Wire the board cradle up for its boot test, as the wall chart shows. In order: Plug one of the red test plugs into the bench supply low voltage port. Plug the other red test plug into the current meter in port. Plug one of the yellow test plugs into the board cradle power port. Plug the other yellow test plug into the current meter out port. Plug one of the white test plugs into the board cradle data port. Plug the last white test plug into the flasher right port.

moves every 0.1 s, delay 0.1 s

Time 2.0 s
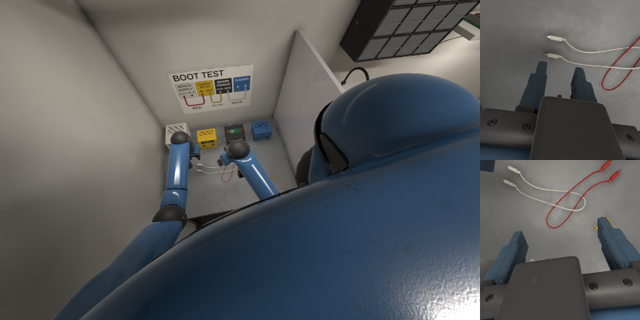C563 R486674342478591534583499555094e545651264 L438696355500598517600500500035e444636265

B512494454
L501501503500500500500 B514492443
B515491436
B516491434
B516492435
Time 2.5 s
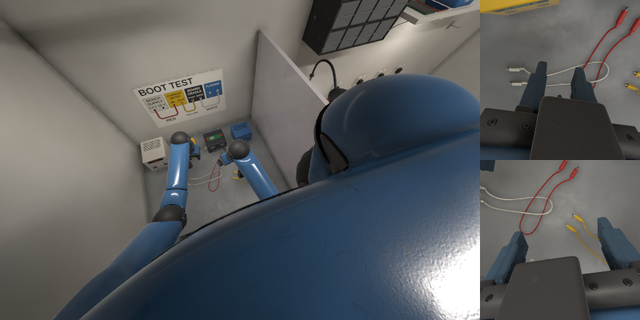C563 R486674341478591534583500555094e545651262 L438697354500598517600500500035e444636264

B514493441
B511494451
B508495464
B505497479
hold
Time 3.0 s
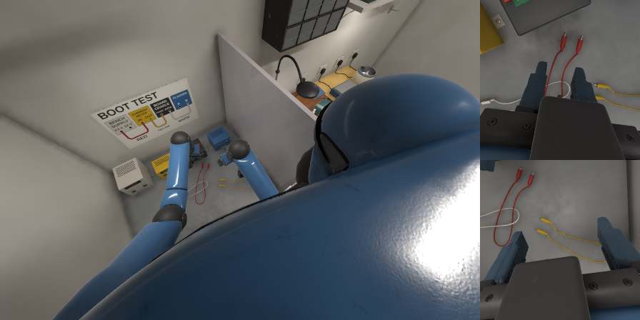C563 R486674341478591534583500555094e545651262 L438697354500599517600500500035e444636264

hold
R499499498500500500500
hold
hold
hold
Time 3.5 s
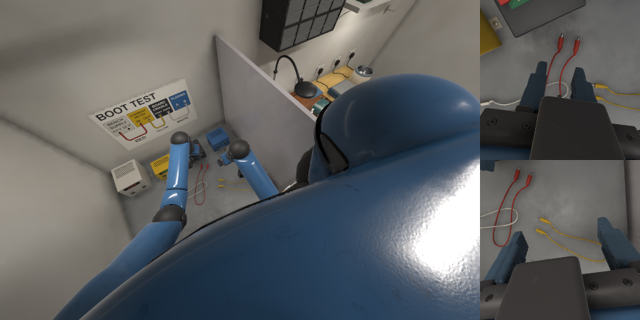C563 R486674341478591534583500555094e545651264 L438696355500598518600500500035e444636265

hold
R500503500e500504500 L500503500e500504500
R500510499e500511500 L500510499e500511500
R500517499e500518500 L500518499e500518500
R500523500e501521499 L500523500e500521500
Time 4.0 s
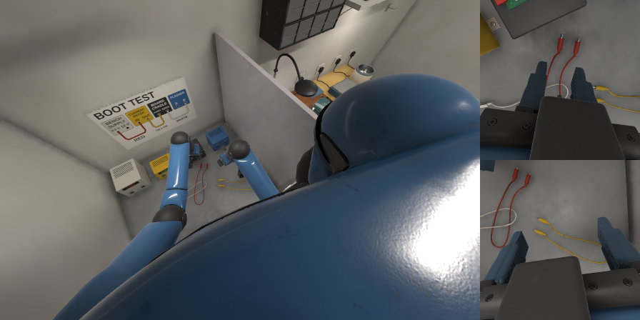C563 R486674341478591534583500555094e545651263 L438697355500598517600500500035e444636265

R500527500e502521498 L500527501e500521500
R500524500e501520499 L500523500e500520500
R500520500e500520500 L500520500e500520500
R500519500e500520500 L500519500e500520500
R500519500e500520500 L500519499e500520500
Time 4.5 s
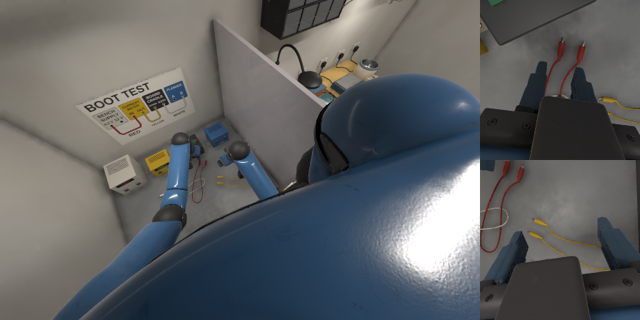C563 R486676341478591534583500555094e545651262 L438698355500598517600500500035e444636265

R500518500e500520500 L500518499e500520500
R500516500e499520501 L500517500e500520500
R500510500e498518502 L500511500e500518500
L500503500
hold
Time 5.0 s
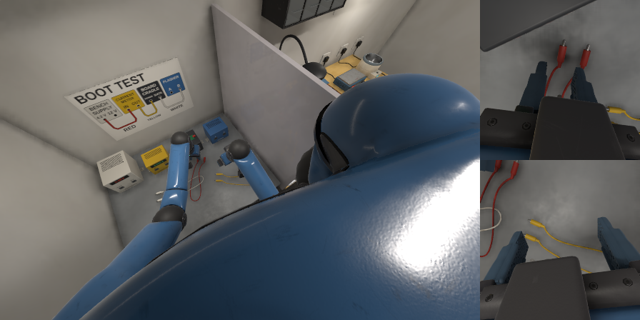C563 R486674341478591534583500555094e545651263 L438696354500598517600500500035e444636264

hold
hold
hold
L500508501500500500489
L501517503
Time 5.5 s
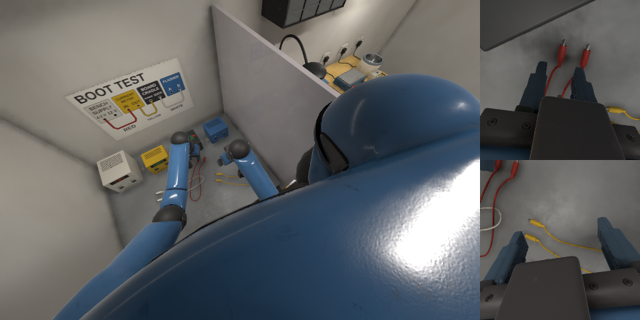C563 R486674341478591534583500555094e545651263 L438698355500598518600500500035e444636265

L501521503
L501522503
L501519503
L500514503
L500507501
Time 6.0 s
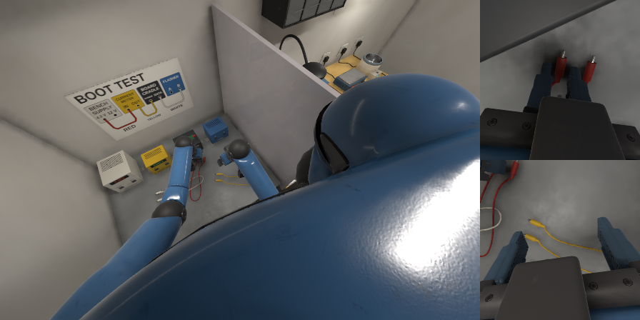C563 R486674341478591534583500555094e545651263 L439709356500599517600500500024e444633268

L500502500
hold
L500500500500500500477
hold
hold
hold
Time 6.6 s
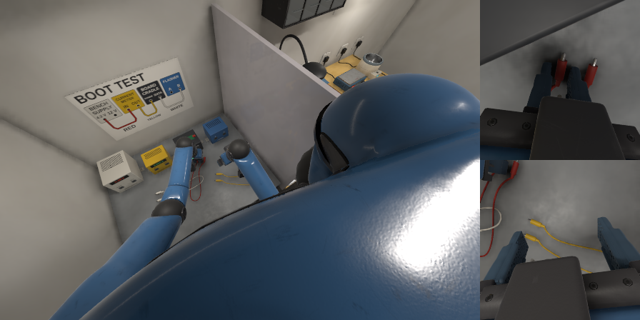C563 R486674341478591534583500555094e545651263 L439709357500598517600500500011e444633269

hold
hold
hold
hold
L498489497
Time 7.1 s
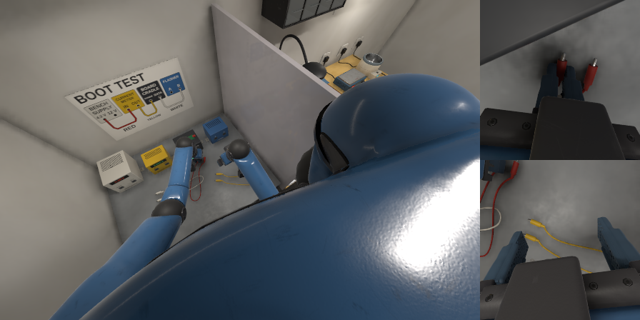C563 R486674341478591534583500555094e545651263 L439709357500598517600500500011e444633269

L494477493500499500500
L481474485500496500500
R500500499 L468477477499493500500
L460485471499492500500
L455494470499491500500
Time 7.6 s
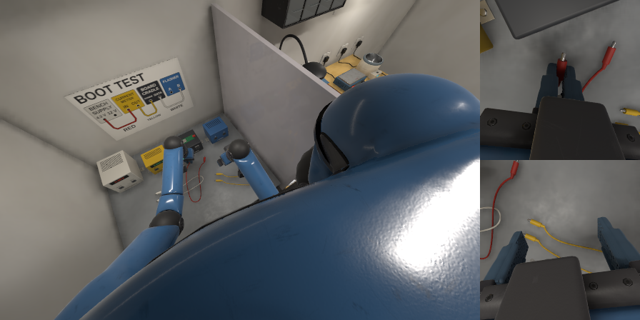C563 R486674341478591534583500555094e545651263 L426697347498598517600500509011e440640258

L454499469499491500500
L454500469500491500500
L455500470500491500500
L455500470499491501500
L455500470499491501500
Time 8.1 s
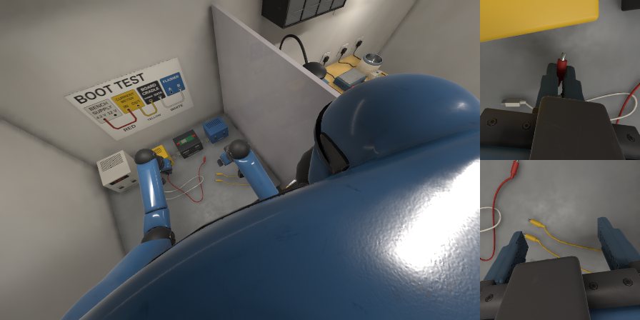C563 R486674341478591534583500555094e545651263 L400697330496599516597500526011e433644247

L455500469500491500500
L455500469500491500500
L457499471500491501500
L465500476500493501500
L475500483500495500500
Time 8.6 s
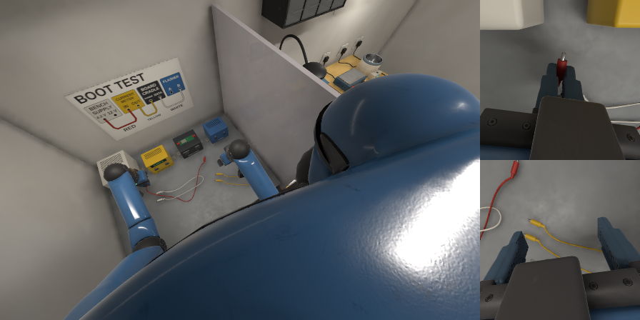C563 R486674341478591534583500555094e545651263 L377697315493598516591500541011e428645241

L487500491499497500500
hold
hold
hold
L493499495500498500500
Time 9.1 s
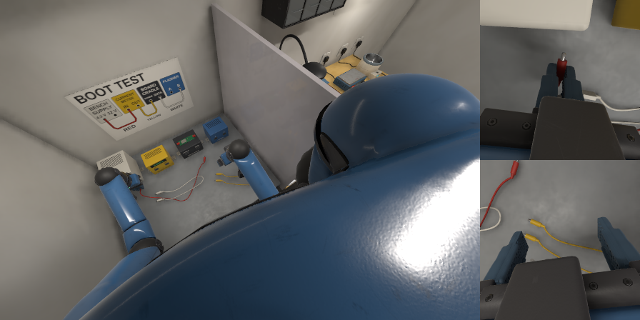C563 R486674341478591534583500555094e545651263 L373697312493599515590500544011e426645240

L485499489501497500500
L476500484501495500500
L469501480500493501500
L467503482500493501500
L469505488500495500500
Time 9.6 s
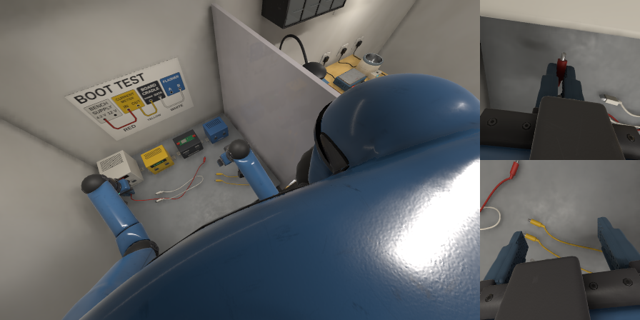C563 R486674341478591534583500555094e545651263 L360698304491598515585500553011e422644239

L478506499500497500500
L487505508
L494502508
hold
hold
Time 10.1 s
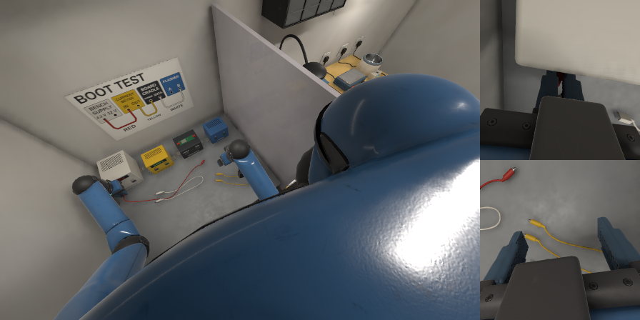C563 R486674341478591534583500555094e545651263 L353700305490598515584500555011e417641242

hold
hold
hold
L498501503
L496501506
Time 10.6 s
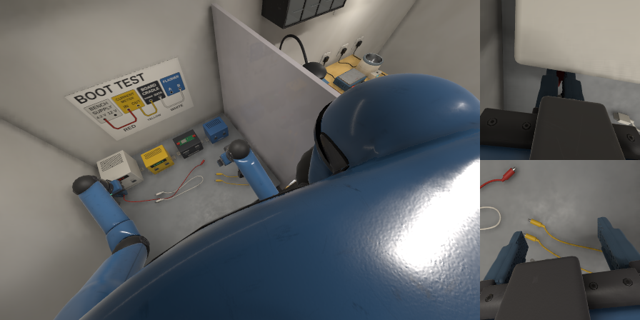C563 R486674341478591534583500555094e545651263 L352700306490598515584500555011e416641243

L495500507
L495499508
L494500509
L493500510
L493500509
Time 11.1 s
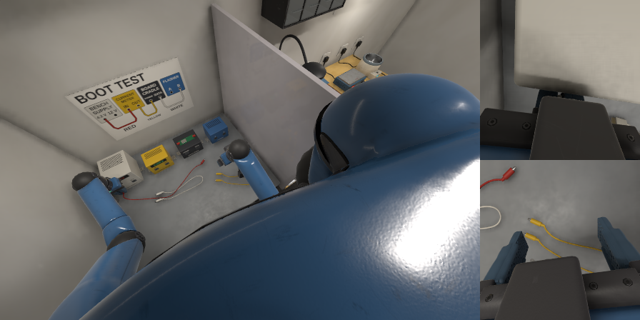C563 R486674342477591534583500555094e544651264 L350700309491599514584500555011e412638247

L495500508
hold
L496500505
L499500502
L501500499
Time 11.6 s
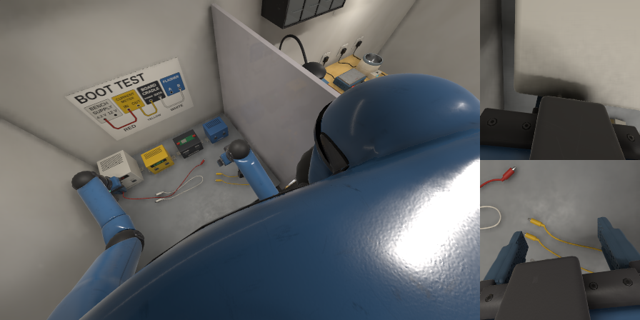C563 R486674341478591534583500555094e545651264 L350700309491599514583500555011e413639246

L501500499
L502499499
hold
hold
L501499499500500500515
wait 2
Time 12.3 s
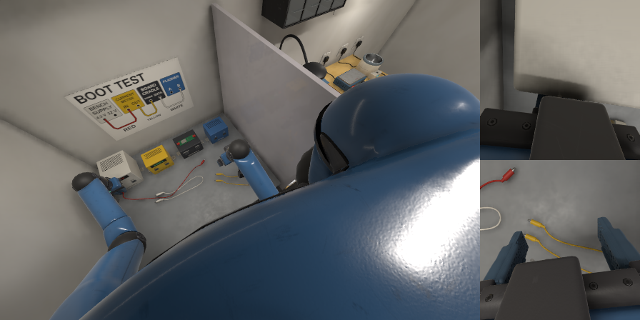C563 R486674341478591534583500555094e545651263 L350700309490598515583500555011e414639245

hold
hold
hold
L501494499
L502484498
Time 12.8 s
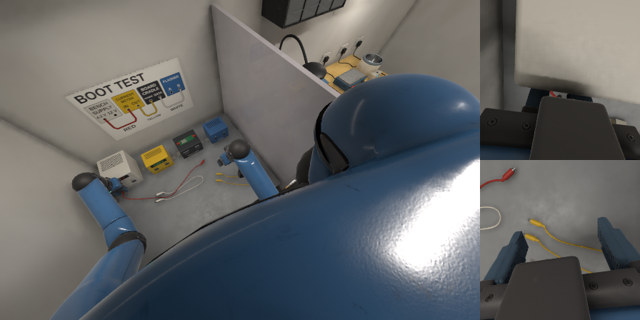C563 R486674341478591534583500555094e545651263 L351699308490598515583500555026e415640244

L509475500500503500509
L522472505499506500500
L534479512498510500500
L542490519498514500500
L546498523498515499500
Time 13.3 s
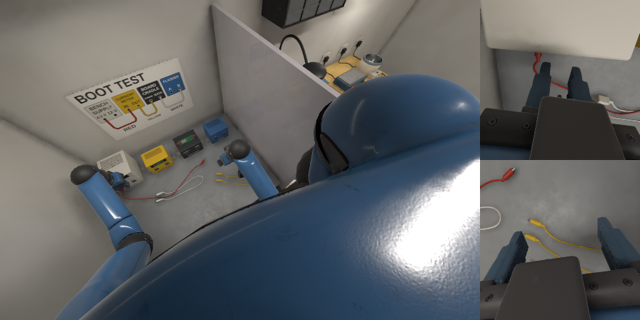C563 R486674341478591534583500555094e545651263 L365688313492599514591502542035e421642245

L547500523498515499500
L547500523499516499500
L547500523499516500500
L547500522499516500500
L547500522499515499500
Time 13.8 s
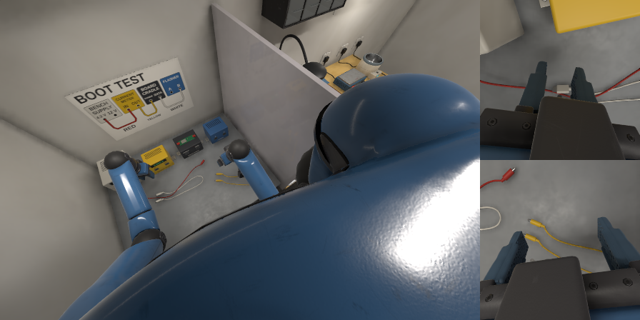C563 R486674341478591534583500555094e545651263 L391688326496599513599502513035e430643248

L547500523499515499500
L547500524499516499500
L547500523500516499500
L547499523500515499500
L547500522500515499500
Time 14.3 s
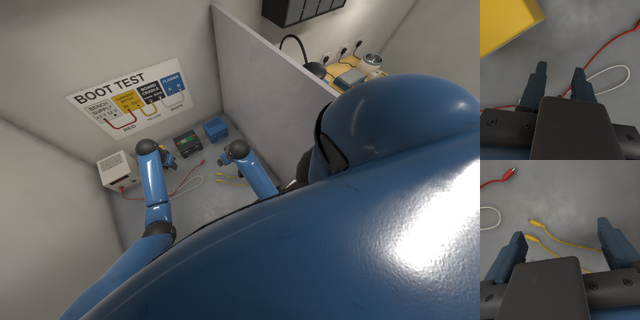C563 R486674341478591534583500555094e545651263 L418688338501599512599501483035e437641255

L546500522500516499500
L546505522500516499500
L544512522500514500500
L536517518500512500500
L525518513501509499500
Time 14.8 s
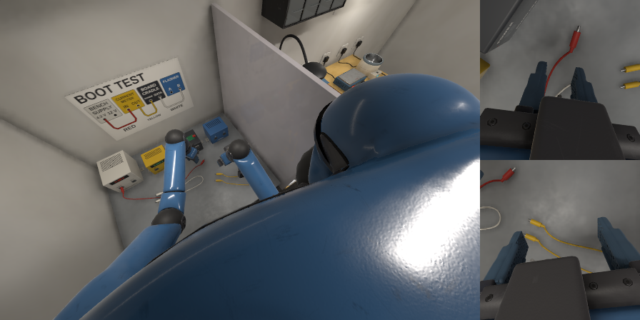C563 R486674341478591534583500555094e545651263 L442693350504599510590500456035e444636264

L514514507501505499500
L505506502
hold
hold
hold
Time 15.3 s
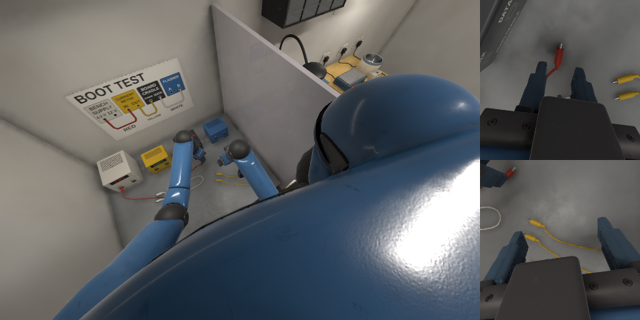C563 R486674341478591534583500555094e545651263 L446697352506599511588500452035e446635266

L500508500500500500489
L500516501
L499521501
L499522502
L500519502
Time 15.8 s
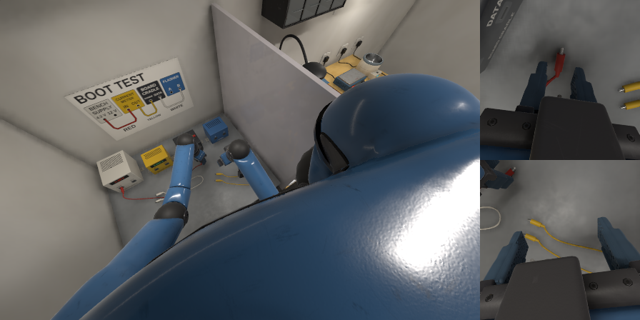C563 R486674341478591534583500555094e545651263 L445705352506599510588500452024e445634267

L501514501
L501507500
hold
L500500500500500500476
hold
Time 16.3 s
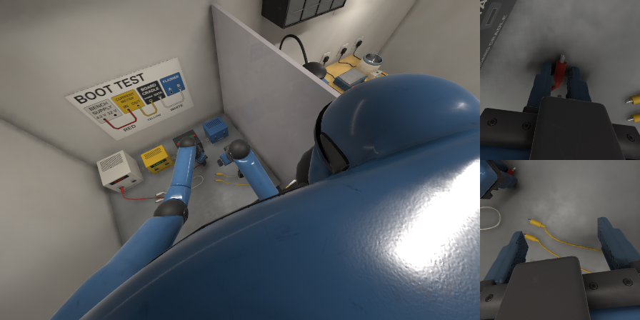C563 R486674341478591534583500555094e545651263 L446709353506599511588500452024e445633269

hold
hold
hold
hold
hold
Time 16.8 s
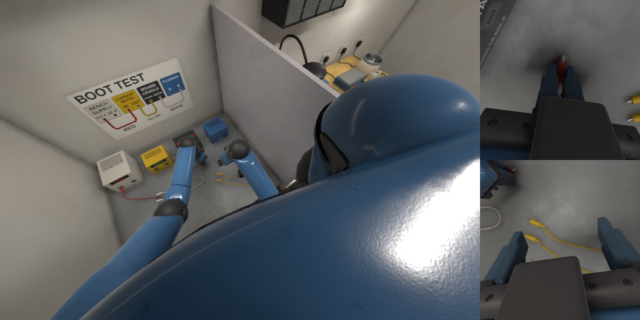C563 R486674341478591534583500555094e545651263 L446709353506599510588500452011e445633269

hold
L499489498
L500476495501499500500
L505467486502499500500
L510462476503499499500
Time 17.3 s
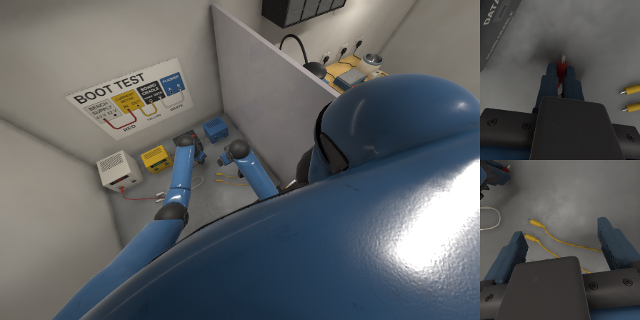C563 R486674341478591534583500555094e545651263 L446700350506599513588501453011e446637262

L513460470504498498500
L515461468505498498500
L516463467505499499500
L516463468504498499500
L515463468504498498500
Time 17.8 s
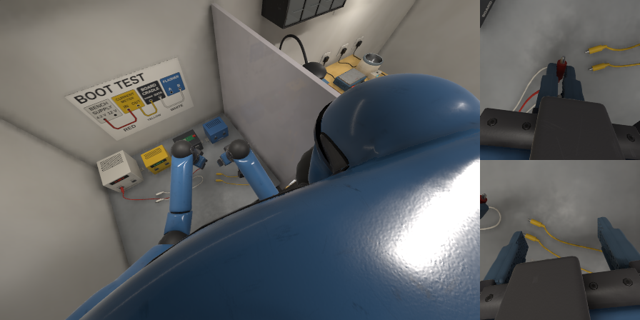C563 R486674341478591534583500555094e545651263 L454678333507597523590503456011e448647244

L515465466504498498500
L513471460504497498500
L511478455504496498500
L507487451502495498500
L504496449501494499500
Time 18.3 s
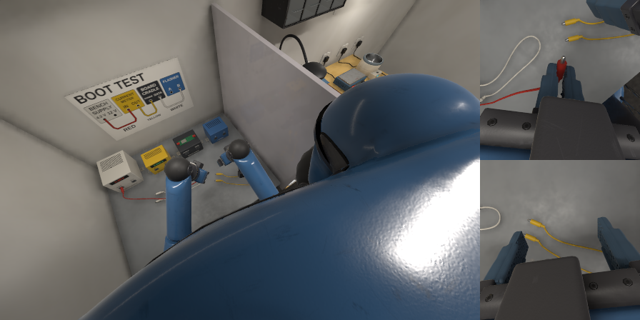C563 R486674341478591534583500555094e545651263 L460664310509595531593503463011e449651224

L502503448499493499500
L500508447497493499500
L497513448494492500500
R500500500500499500460 L494516450492490500500
R498502499500497499460 L487520455492489500500
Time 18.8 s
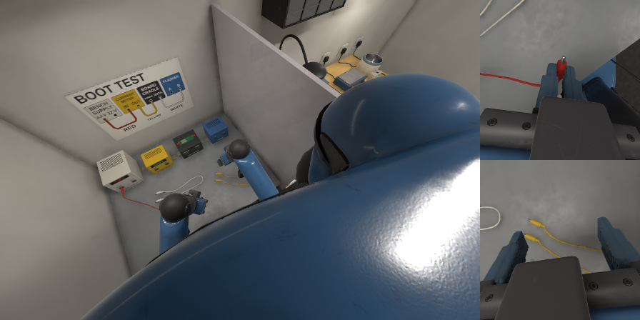C563 R486674341477591534583500556094e545651263 L459669281505597525597501478011e445650197

R497506498499494497460 L479523463492488500500
R495509498498489496460 L468523483494486500500
R494511497498486495460 L458522503496486500500
R494512497498485494474 L454522513497486501500
R493512497498484495500 L454521516497486501500
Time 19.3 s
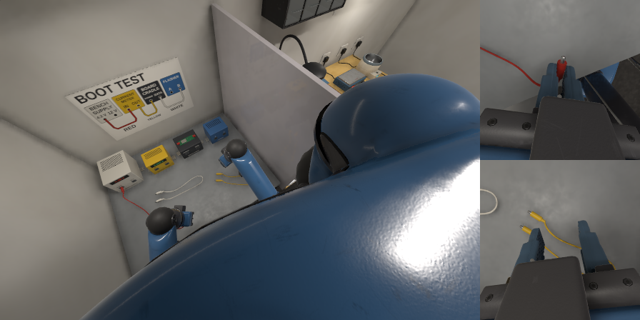C563 R483679340479594526569495572035e543651266 L440682275501599516600499503011e451649190

R493511497498484495500 L455520519498487501500
R493510496498484495500 L456518522498487501500
R493510496497484496500 L459516528499487501500
R493510496497485496500 L463513535499488501500
R493510497497485496500 L468510541499489501500
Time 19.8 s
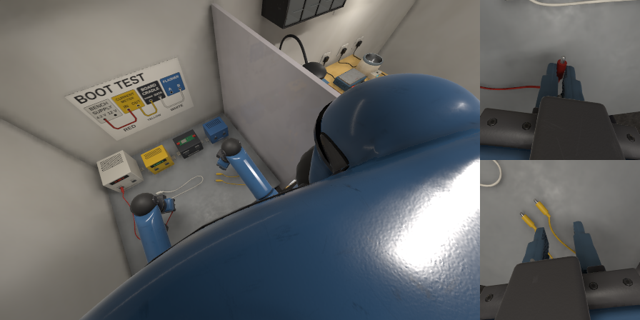C563 R479685338481597516544494590035e540652270 L417692288497599512596499528011e449652210

R493511497497484497500 L472508545500489501500
R493513496497484497500 L474507546501489501500
R493513496498484497500 L474506546501490500500
R494514496498484498500 L474505546501490500500
R494515496497484498500 L475505545500490500500
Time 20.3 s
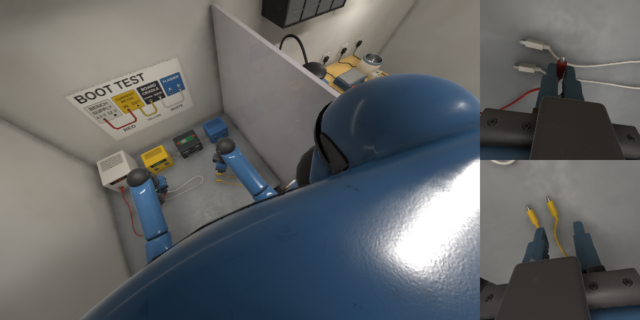C563 R475693336483598505513497599035e536652274 L402697313495599510588500547011e438649235

R495512497498487499500 L477506541500492501500
R496508499498492499500 L480506536501495501500
R499504499499496499500 L484505528501497500500
L488503520
L494501510
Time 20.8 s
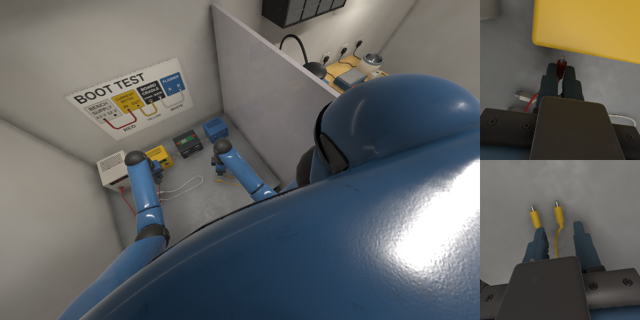C563 R474697335485599500499500600035e535652275 L392700330494599509583500555011e429641252

hold
hold
hold
R500500500
L500500501499500499500
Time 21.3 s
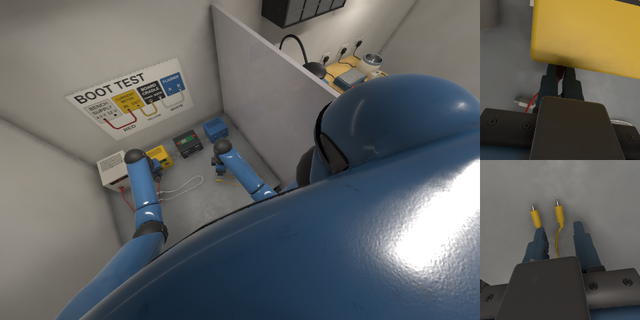C563 R474697335485599500499500600035e535652276 L391700331494599510583500555011e429641253

L499499501497500498500
L499499502494500496500
L499499502491500494500
L499498503491500495500
L498498503494500496500
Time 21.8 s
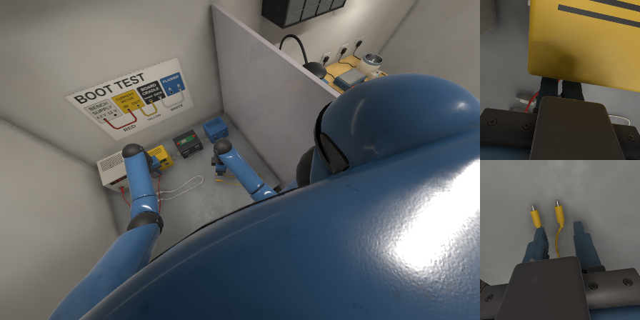C563 R474697335485599500499500600035e535652276 L391700332501600498583500555011e424634262

L498499504497501498500
L497499505499500499500
L497499505500500500500
hold
hold
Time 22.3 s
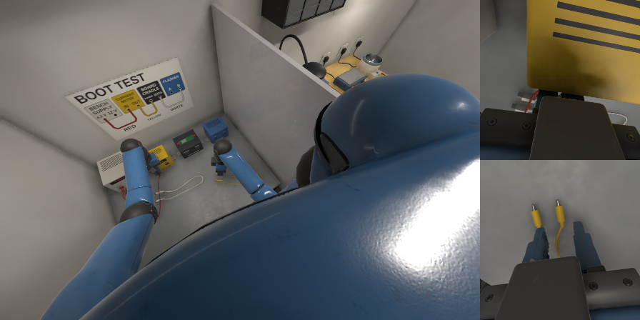C563 R473697335485599500499500600035e535652276 L390700334504600494584500555011e422630267

hold
L496500506
L495500508
L493499510
L492499512
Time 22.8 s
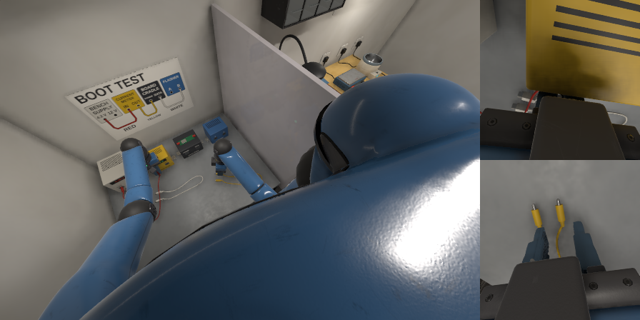C563 R473697335485599500499500600035e534652277 L389700335504600492584500555011e420628269

L492499512
hold
hold
L494498509
L496498506
L498498503
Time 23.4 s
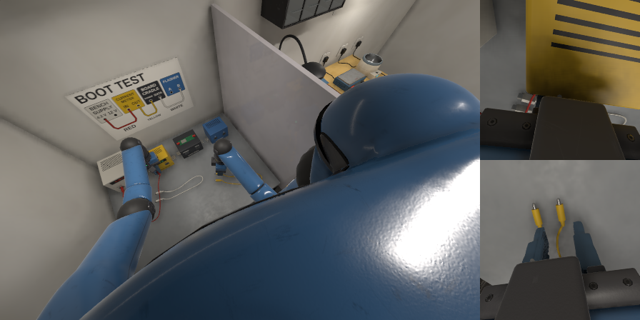C563 R473697335485599500499500600035e534652276 L389700335504600493584500555011e420628269

L499498502
hold
hold
L502499498
L507500494
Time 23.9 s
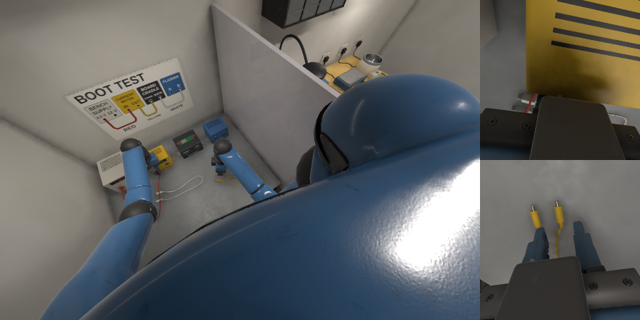C563 R474697335485599500499500600035e535652276 L390700334503600494584500555011e422631266

L516503495502500501500
L524507498503500502500
L528508501503500502500
L528509502503500502500
L524510503503500502500
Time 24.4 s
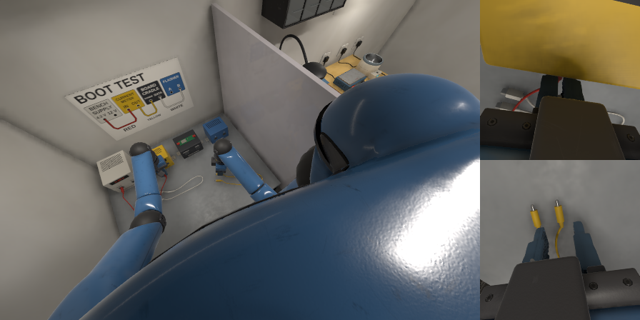C563 R474697335485599500499500600035e535652276 L401703333500600499584500555011e430637259

L519511503502500501500
L513510504
L509509503501500500516
L505505501
L503504500
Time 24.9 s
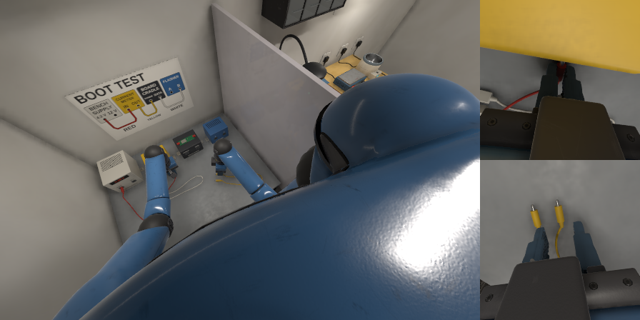C563 R474697335485599500499500600035e535652276 L409708335498600502584500555011e433639258

hold
hold
hold
hold
hold
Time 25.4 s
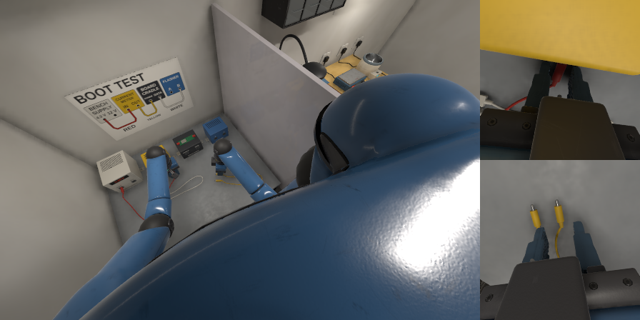C563 R474697335485599500499500600035e535652275 L409709335499600502584500555027e433639258

hold
L500500499502502501500
L500501499505505503500
L500501499506506504500
L499501500505505503500
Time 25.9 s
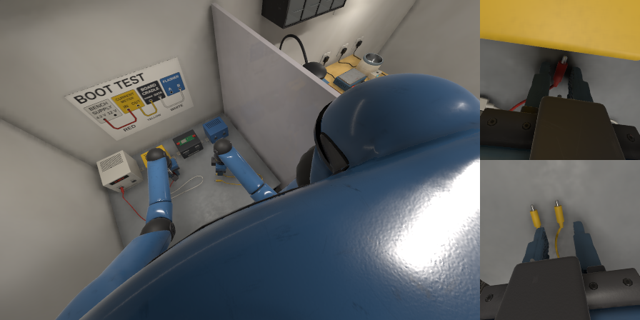C563 R474697335485599500499500600035e535652275 L409709334495600508587500550027e435641254

L499500500503503502500
hold
hold
L501500500500500500473
hold
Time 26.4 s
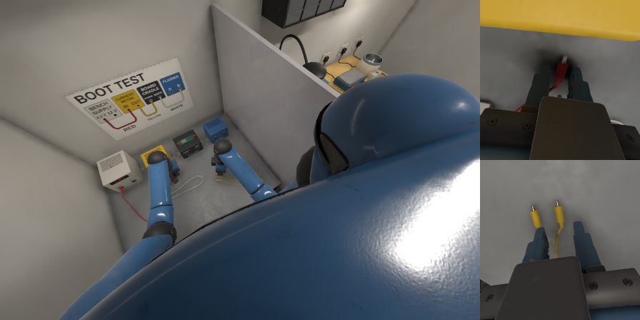C563 R474697335485599500499500600035e535652275 L409709334494599510588500547027e436642252

L500500500
hold
hold
hold
hold
hold
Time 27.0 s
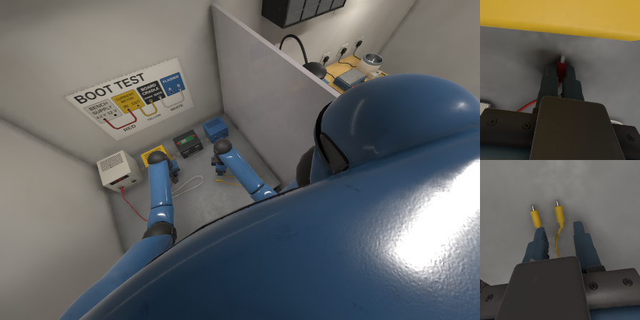C563 R474697335485599500499500600035e535652276 L409709334494599510588500547011e436642252

L496489500
L489479499500498500500
L474480492500496500500
L462486486500494500500
L465492491500494500500
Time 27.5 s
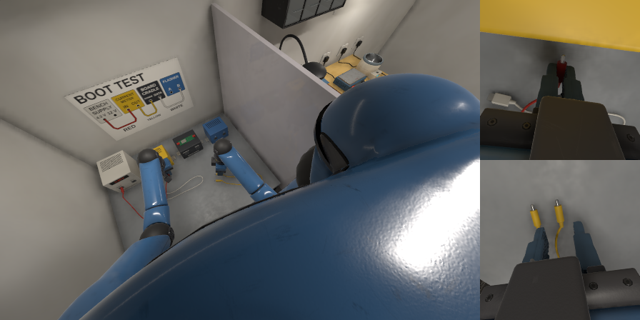C563 R473697335485599500499500600035e535652275 L398701331494599510585500552011e432642251

L475495500500497500500
R500500500 L487497502
hold
hold
L501500500
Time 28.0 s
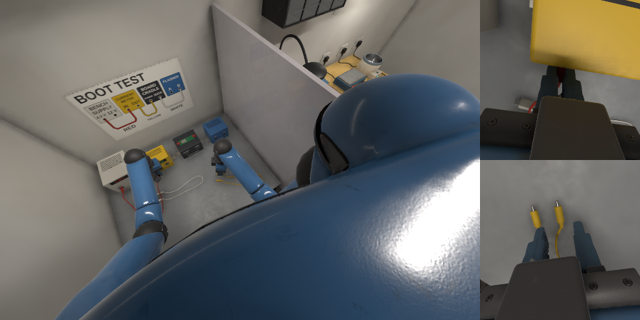C563 R474697335485599500499500600035e535652275 L391700331493599510584500555011e429640253

L500500500
hold
hold
hold
L498500503
